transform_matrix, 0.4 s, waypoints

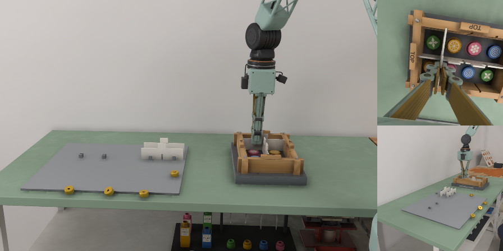R 608 -222 81, 1 1 -100, -61 79 0, 3. Base. Camera -93 950 530, 62 -73 -29, -76 -65 0
matrix: -0.789 -0.615 0.011 0.608 -0.615 0.789 0.008 -0.222 -0.013 0.000 -1.000 0.081; gripper: 0.003
base: 0.000 0.000 0.000

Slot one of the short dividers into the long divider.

matrix: -0.789 -0.615 0.006 0.608 -0.615 0.789 0.006 -0.222 -0.009 0.001 -1.000 0.074; gripper: 0.000
